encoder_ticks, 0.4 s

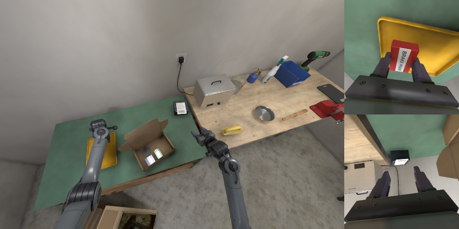R joints -15 -2 8 118 -28 -47 8, 495 -215 187, 78 20 -59, -25 97 0, 58. L joints 31 15 -11 53 25 -85 76, 572 442 72, -5 34 -94, -99 -15 0, 52. Torso joints 697. Base. Camera 227 -10 875, 51 -8 -86, -15 -99 0
1873,2030,2142,3390,1733,1510,2136,58,2397,2216,1927,2654,2327,1078,2908,52,697,0,0,2048

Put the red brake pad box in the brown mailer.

1873,2030,2142,3390,1734,1511,2135,58,2388,2224,1922,2683,2335,1055,2902,50,697,0,0,2048
